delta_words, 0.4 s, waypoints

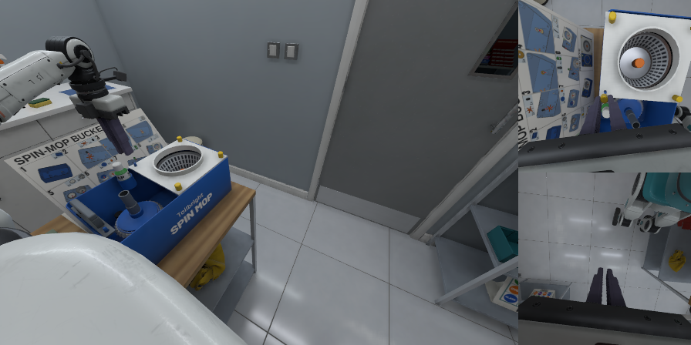R 395 259 -2, -1 100 1, -86 -2 51, 9. L -422 326 496, 0 100 0, 95 0 -30, 17. Base. Head 34 40. Camera 569, 0 65 76, 100 0 0

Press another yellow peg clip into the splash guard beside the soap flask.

R right 0 open 1 L right 2 down 13 near 1 close 8 B500500500
